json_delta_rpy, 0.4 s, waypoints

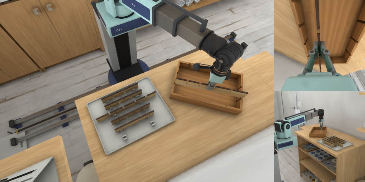R 695 185 106, 2 3 -100, -75 66 0, 5. Base. Camera 932 -279 831, -44 16 -88, 41 91 -4

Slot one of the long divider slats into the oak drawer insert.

{"arm": {"position": {"x": -2.0, "y": -2.1, "z": -18.9}, "rotation": {"roll": -0.9, "pitch": 0.6, "yaw": 0.0}, "grip": 0.00}, "base": {"forward": 0.0, "left": -0.1, "turn_left": 0.0}}
